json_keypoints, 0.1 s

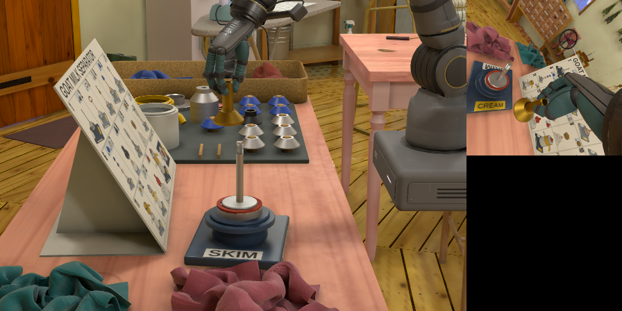R 487 269 1052, 2 -3 -100, 76 65 -1, 11, tips 13 26 104, 17 50 105, 3 50 105. Base. Camera 466 1541 1343, 1 -95 -31, -100 -1 0
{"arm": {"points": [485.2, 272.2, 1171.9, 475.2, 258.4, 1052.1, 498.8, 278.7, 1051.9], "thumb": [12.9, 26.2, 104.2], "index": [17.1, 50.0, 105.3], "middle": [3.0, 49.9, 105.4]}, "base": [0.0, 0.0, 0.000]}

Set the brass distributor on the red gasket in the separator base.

{"arm": {"points": [472.6, 341.4, 1193.1, 468.1, 332.2, 1073.1, 482.9, 345.7, 1073.2], "thumb": [14.0, 38.3, 100.9], "index": [17.2, 42.8, 102.8], "middle": [3.4, 46.4, 103.9]}, "base": [-0.1, 0.0, 0.000]}
